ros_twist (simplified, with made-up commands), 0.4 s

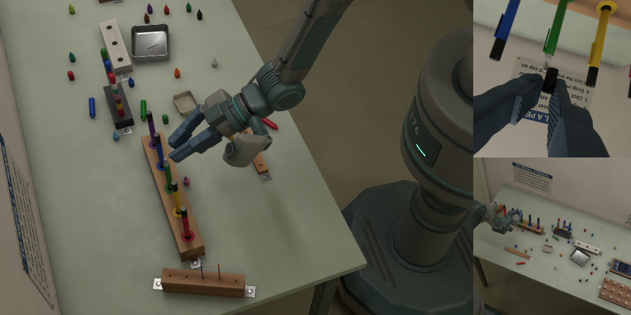R 712 -1 190, 87 8 -49, -10 100 0, 12. Base. Camera 755 701 1217, -13 -54 -83, -97 24 -1

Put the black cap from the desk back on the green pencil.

twist: {linear: {x: 0.056, y: -0.012, z: 0.009}, angular: {x: -0.01, y: -0.02, z: 0.00}}
gripper: {position: 0.000}
cmd_vel: {linear: {x: 0.000, y: 0.000}, angular: {z: 0.000}}
